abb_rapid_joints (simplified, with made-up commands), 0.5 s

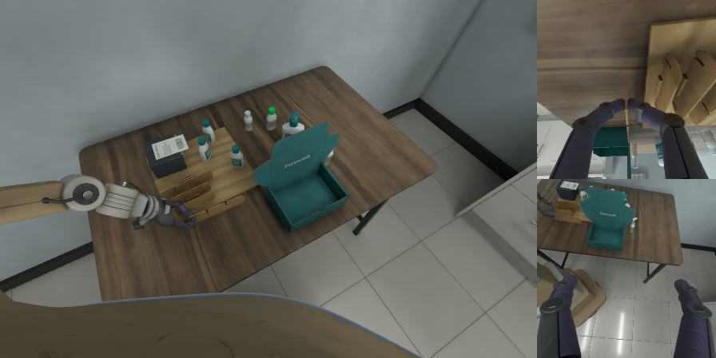R joints 40 131 -60 140 -16 21 168, 271 -390 444, 52 44 -73, 69 -72 6, 126, tips 0 -74 146, 0 74 147. L joints 26 57 -71 90 -26 -12 -44, 332 303 70, 30 -37 -88, 78 62 0, 0, tips 0 7 145, 0 -7 146. Torso joints 665. Base. Head 12 57. Camera 81 14 761, 53 11 -84, 20 -98 0
T_ROB_R: MoveAbsJ [40.5,130.8,-59.8,139.7,-16.3,21.4,168.2], v10, fine, tool0;
T_ROB_R: g_MoveTo 126.1;
T_ROB_R: Set_thumb [0.0,-74.4,146.1];
T_ROB_R: Set_index [0.0,73.6,146.7];
T_ROB_L: MoveAbsJ [26.3,56.7,-70.8,90.4,-26.4,-11.7,-43.6], v10, fine, tool0;
T_ROB_L: g_MoveTo 0.0;
T_ROB_L: Set_thumb [0.0,7.4,145.2];
T_ROB_L: Set_index [0.0,-7.1,146.0];
Set_torso [664.7];
Set_base [0.0,0.0,0.0];
Set_head [11.5,57.3];

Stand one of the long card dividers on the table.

T_ROB_L: MoveAbsJ [25.3,53.8,-71.5,82.9,-24.7,-6.0,-46.6], v60, fine, tool0;
T_ROB_L: Set_thumb [0.0,0.0,141.7];
T_ROB_L: Set_index [0.0,3.7,141.3];
Set_base [0.1,0.0,0.0];
